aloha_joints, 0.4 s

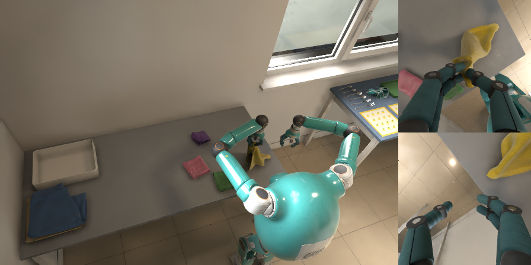R joints 78 70 -71 107 90 -84 0, 439 -263 134, -1 -1 -100, 60 80 -2, 45, tips 0 -32 145, 12 31 147, -12 30 147. L joints 91 35 -61 95 -93 97 -54, 448 8 220, 7 -5 -100, -66 -75 -1, 0, tips 0 10 145, 12 -6 147, -12 -6 147. Torso joints 487. Base. Camera -434 759 1567, 60 -26 -76, -32 -95 7
[1.586, 0.606, -1.072, 1.651, -1.630, 1.687, -0.945, 0.00, 0.000, 0.010, 0.145, 0.012, -0.006, 0.147, -0.012, -0.006, 0.147, 1.355, 1.224, -1.235, 1.859, 1.577, -1.467, -0.005, 0.36, 0.000, -0.032, 0.145, 0.012, 0.031, 0.147, -0.012, 0.030, 0.147, 0.487, 0.000, 0.000, 0.000]

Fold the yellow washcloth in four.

[1.727, 0.554, -1.078, 1.478, -1.533, 1.747, -1.055, 0.00, 0.000, -0.019, 0.127, 0.012, 0.018, 0.133, -0.012, 0.017, 0.133, 1.357, 1.227, -1.233, 1.862, 1.578, -1.467, -0.004, 0.36, 0.000, -0.032, 0.145, 0.012, 0.030, 0.147, -0.012, 0.030, 0.147, 0.486, 0.000, 0.000, 0.000]
